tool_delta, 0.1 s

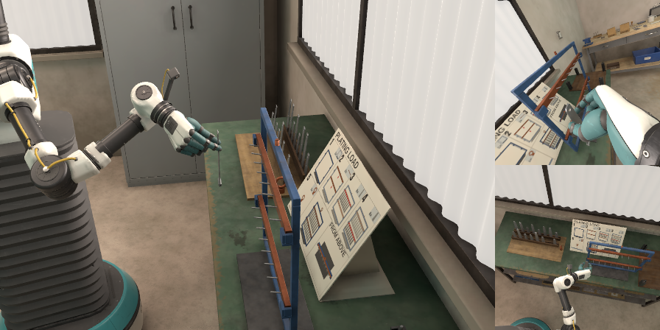R -97 575 1127, 83 55 7, 10 -2 -100, 8, tips 15 30 124, 16 63 125, 6 44 67, -10 41 60, -22 40 54. Base. Camera 1681, -2 49 87, 100 3 0

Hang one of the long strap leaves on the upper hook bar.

R513525525500500500492t502506499i501494499m500500500r500500500l500500500 B500500500
